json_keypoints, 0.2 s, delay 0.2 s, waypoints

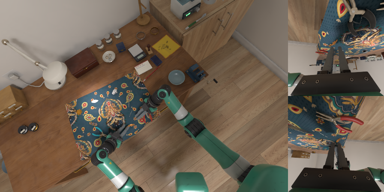R 555 -104 804, 22 71 -67, -96 30 0, 8. L 571 -8 789, 18 -69 -71, 97 25 1, 14. Base. Camera 353 -63 1697, 28 -17 -95, -74 -66 -10
{"right": {"points": [528.6, -188.5, 884.9, 568.3, -107.9, 804.1, 541.5, -99.6, 804.1]}, "left": {"points": [549.1, 74.1, 874.1, 587.2, -3.9, 789.6, 554.3, -12.4, 789.4]}, "base": [0.0, 0.0, 0.000]}

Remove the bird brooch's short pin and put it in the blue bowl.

{"right": {"points": [525.8, -185.7, 865.7, 564.1, -104.8, 784.3, 534.3, -96.5, 784.4]}, "left": {"points": [536.8, 43.8, 870.0, 568.8, -36.0, 785.7, 549.4, -40.9, 785.3]}, "base": [0.1, 0.5, 0.000]}
